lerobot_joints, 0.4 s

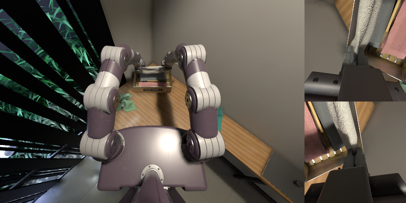R joints -8 56 10 72 0 12 -82, 664 -103 973, 49 7 -87, 87 -2 49, 7. L joints -9 54 16 68 -1 13 -80, 661 92 971, 48 -8 -87, -87 -2 -48, 11. Torso joints 801. Base. Head 0 63. Camera 7 0 1657, 45 0 -89, 0 -100 0
{"right_j1.pos": -8.1, "right_j2.pos": 56.1, "right_j3.pos": 9.5, "right_j4.pos": 72.5, "right_j5.pos": 0.4, "right_j6.pos": 12.2, "right_j7.pos": -82.4, "right_grip.pos": 8, "left_j1.pos": -9.3, "left_j2.pos": 53.5, "left_j3.pos": 15.5, "left_j4.pos": 68.4, "left_j5.pos": -0.7, "left_j6.pos": 13.1, "left_j7.pos": -80.2, "left_grip.pos": 12, "t1.pos": 800.9, "forward.pos": 0.0, "left.pos": 0.0, "turn_left.pos": 0.0, "pan.pos": 0.1, "tilt.pos": 62.9}

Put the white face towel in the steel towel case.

{"right_j1.pos": -7.9, "right_j2.pos": 62.3, "right_j3.pos": 9.4, "right_j4.pos": 67.4, "right_j5.pos": 0.3, "right_j6.pos": 10.2, "right_j7.pos": -82.4, "right_grip.pos": 0, "left_j1.pos": -9.1, "left_j2.pos": 59.8, "left_j3.pos": 15.2, "left_j4.pos": 63.5, "left_j5.pos": -1.2, "left_j6.pos": 11.1, "left_j7.pos": -80.0, "left_grip.pos": 7, "t1.pos": 800.9, "forward.pos": -0.1, "left.pos": 0.0, "turn_left.pos": 0.0, "pan.pos": 0.2, "tilt.pos": 62.9}
